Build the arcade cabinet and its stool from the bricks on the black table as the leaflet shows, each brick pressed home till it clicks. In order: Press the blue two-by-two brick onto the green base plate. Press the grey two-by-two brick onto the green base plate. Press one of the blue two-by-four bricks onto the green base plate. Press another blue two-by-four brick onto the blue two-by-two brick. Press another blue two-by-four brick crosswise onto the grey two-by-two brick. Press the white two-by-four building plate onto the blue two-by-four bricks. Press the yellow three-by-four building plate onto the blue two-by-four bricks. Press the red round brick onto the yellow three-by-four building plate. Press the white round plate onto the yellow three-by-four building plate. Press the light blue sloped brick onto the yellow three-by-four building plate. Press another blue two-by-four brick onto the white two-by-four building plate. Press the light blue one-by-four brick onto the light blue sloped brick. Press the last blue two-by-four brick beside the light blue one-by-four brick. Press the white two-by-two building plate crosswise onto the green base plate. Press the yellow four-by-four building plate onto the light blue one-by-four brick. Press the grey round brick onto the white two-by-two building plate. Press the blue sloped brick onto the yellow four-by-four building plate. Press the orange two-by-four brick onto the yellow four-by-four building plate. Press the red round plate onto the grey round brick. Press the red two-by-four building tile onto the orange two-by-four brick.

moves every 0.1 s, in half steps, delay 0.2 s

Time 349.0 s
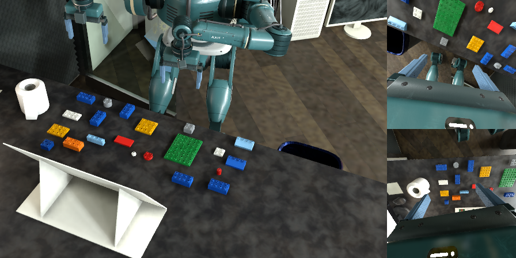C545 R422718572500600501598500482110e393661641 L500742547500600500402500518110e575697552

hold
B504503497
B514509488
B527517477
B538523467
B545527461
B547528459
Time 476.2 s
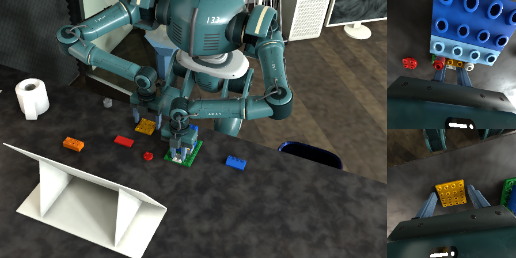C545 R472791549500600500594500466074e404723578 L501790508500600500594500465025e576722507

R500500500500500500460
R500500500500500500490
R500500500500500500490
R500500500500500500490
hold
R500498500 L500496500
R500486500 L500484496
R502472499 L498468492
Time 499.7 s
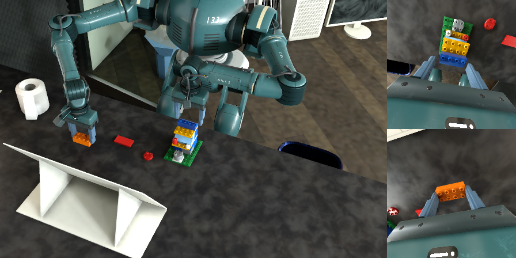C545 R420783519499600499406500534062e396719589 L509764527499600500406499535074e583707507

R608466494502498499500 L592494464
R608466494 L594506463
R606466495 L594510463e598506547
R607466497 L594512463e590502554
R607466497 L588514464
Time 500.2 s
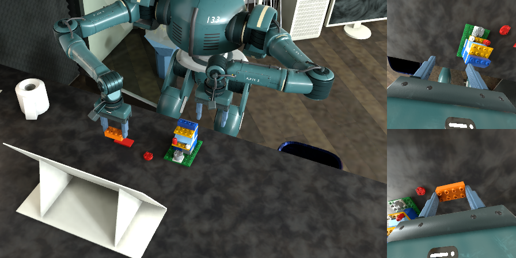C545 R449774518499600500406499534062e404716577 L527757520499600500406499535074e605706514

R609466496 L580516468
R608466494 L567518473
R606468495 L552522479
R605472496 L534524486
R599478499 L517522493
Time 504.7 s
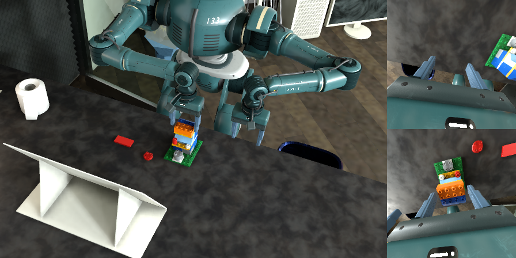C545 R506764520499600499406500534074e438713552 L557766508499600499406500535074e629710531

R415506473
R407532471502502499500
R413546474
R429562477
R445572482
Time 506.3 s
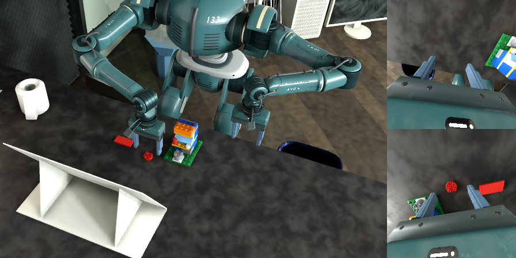C545 R476783510500600499406500534074e421721561 L557766508499600500406500535074e629710531

R500526500
R500530500
R502526499
R502518499
R500510500
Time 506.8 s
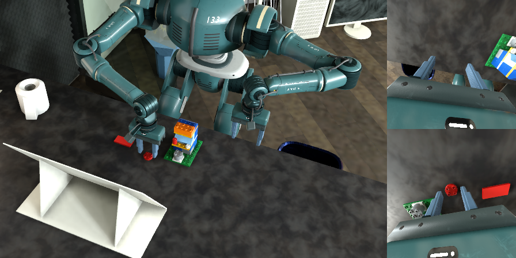C545 R476788510500600499406500534043e421724562 L557766508499600499406500535074e629710531

hold
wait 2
R500500500500500500460
R500500500500500500460
R500500500500500500460
R500500500500500500466
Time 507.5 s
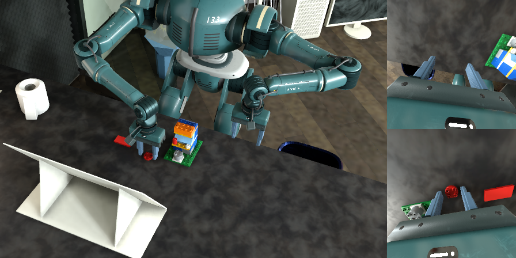C545 R476791510500600499406500534043e422725562 L557766508499600499406500535074e629710531

hold
hold
R500494500
R500482500
R504466500
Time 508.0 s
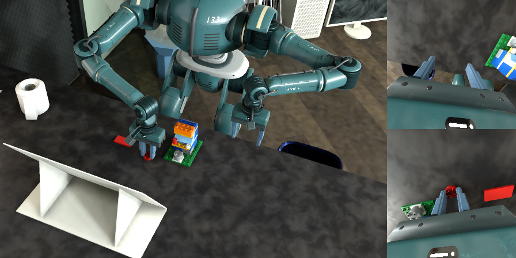C545 R476791510500600499406500534024e422725562 L557766508499600499406500535074e629710531

R512454498
R533448494
R557452488
R573464483
R579480482500498500500
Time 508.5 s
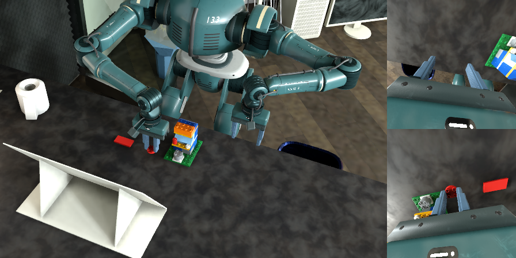C545 R481780509500600499406500534024e423721560 L556766508500600499406500535074e629710531

R574494485
R563506491
R544514497
R523520501
R508518502
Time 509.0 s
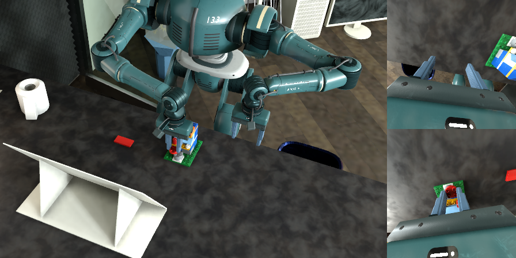C545 R500778506499600499406500533024e439719552 L557766508500600499406500535074e629710531

hold
R501502502
hold
R500500500
hold
hold
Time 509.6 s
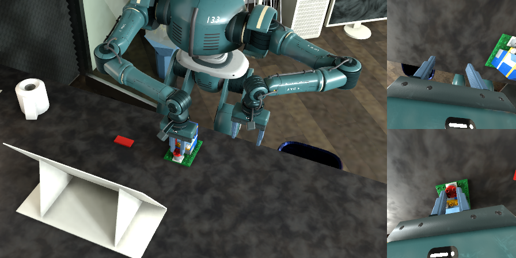C545 R502780507500600499406500533024e441721551 L557766508499600499406500535074e629710531

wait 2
R502502504
R503504505
R502506508
R501504506
R500504504
R502502504
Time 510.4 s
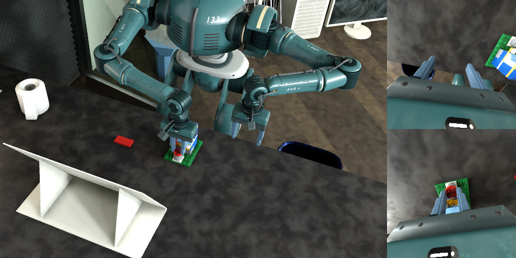C545 R502781508500600499406500533024e441721552 L557766508499600499406500535074e629710531

hold
R501502502
R500504500
R500506500
R500510500
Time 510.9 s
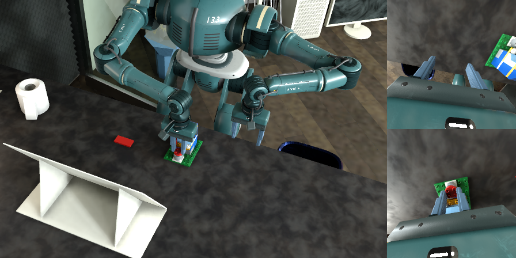C545 R502782509500600499406500533024e441722552 L557766508499600499406500535074e629710531

R500514500
R500518500
R500522500
hold
R500516500
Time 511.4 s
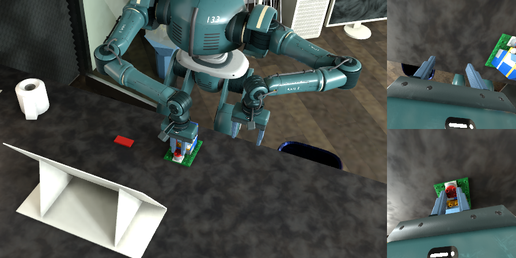C545 R502783508500600499406500533024e441722552 L557766508499600499406500535074e629710531

R500508500
R500500500
R500498500
hold
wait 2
R500498500500500500540
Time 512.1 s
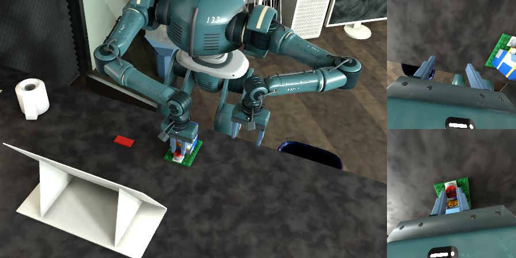C545 R502783508500600499406500533024e441722552 L557766508499600499406500535074e629710531

R500498500500500500540
R500498500500500500540
R500500500500500500537
hold
hold
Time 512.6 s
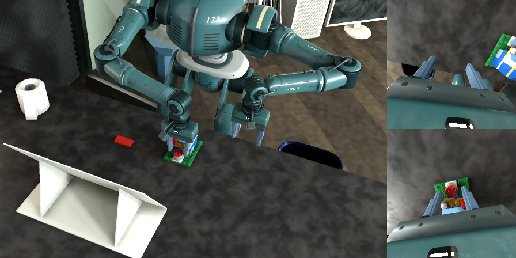C545 R502783508500600499406500533052e441722552 L557766508499600499406500535074e629710531

hold
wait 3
R500498500
R498486496
R494470494
R487452493
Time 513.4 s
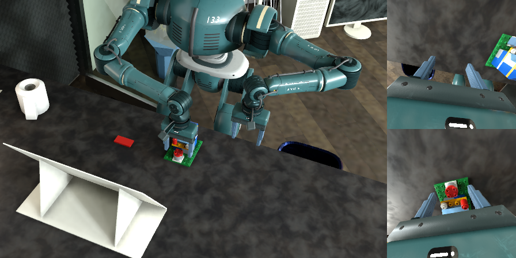C545 R502783508500600499406500533076e441722552 L557766508499600499406500535074e629710531

R476442497
R448450510
R422468524502500499500
R406492537
R406512544
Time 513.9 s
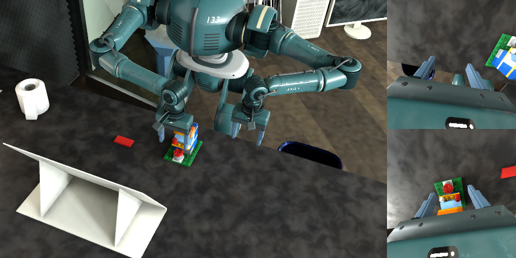C545 R496771508499600499406500533076e435716553 L557766508499600500406500535074e629710531

R406524549
R406528549501502502500
R409530547
R416530543
R430530535
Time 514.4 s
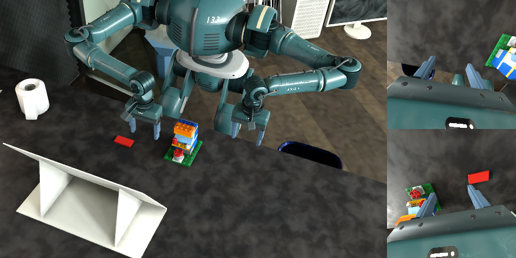C545 R471773519500600499406500534076e413717567 L557766508499600500406500535074e629710531

R446530527
R467530518
R481526508
R495516503
hold
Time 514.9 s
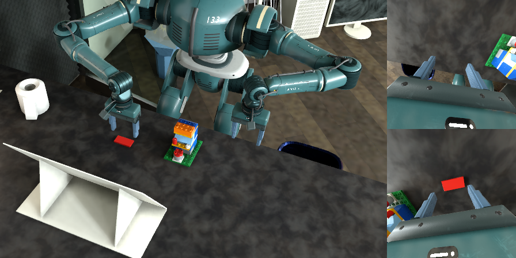C545 R454781527500600499406500534076e401720581 L557766508499600499406500535074e629710531

R500500500
hold
R500502500
R502510499
R502520499
R499530498
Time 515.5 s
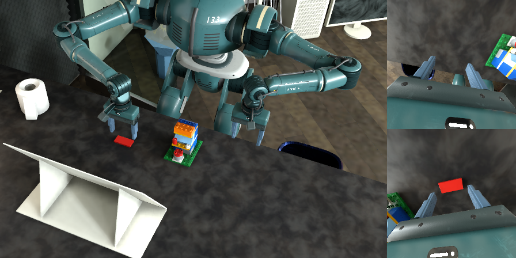C545 R454784528500600500406500534076e401721582 L557766508499600499406500535074e629710531

R500536500
R500532500
R500522500
R498512501
hold
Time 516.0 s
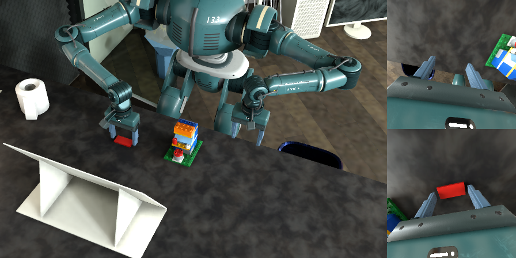C545 R454791527500600500406500534076e402725581 L557766508499600499406500535074e629710531

hold
hold
R500500500500500500460
R500500500500500500460
R500500500500500500460
R502500499500500500460
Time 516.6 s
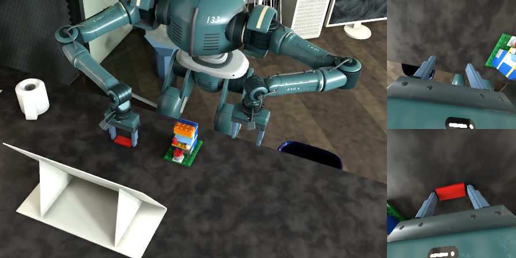C545 R454792528500600500406500534069e402726581 L557766508499600499406500535074e629710531

R502500499500500500490
R500500500500500500490
R500492500500500500490
R500478500
R502458499
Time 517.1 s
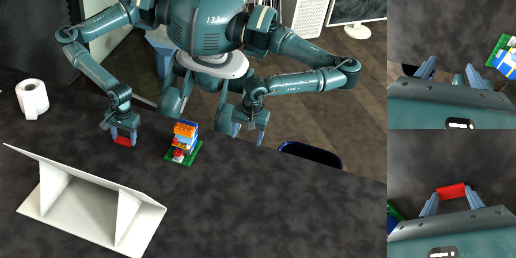C545 R454792528500600500406500534063e402726581 L557766508499600499406500535074e629710531

R506438499e497468495
R519422497e501460488
R538412495e510456476
R557414492
R576424489
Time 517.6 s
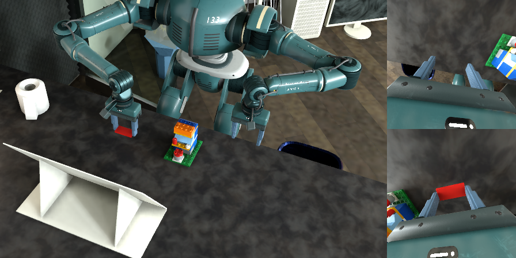C545 R456777527499600499406500534063e402719580 L557766508500600499406500535074e629710531

R590440486
R597452486
R601458484499498498500
R602460483
R601466484
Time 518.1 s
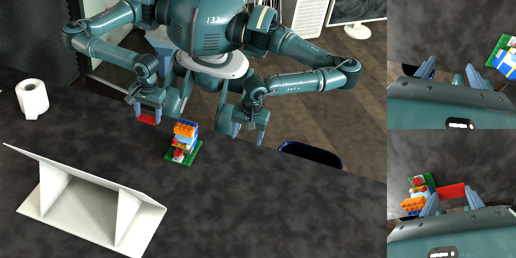C545 R476761525499600500406499534063e413711566 L557766508500600499406500535074e629710531

R599474485
R585496488
R563522491
R537538493
R514538497
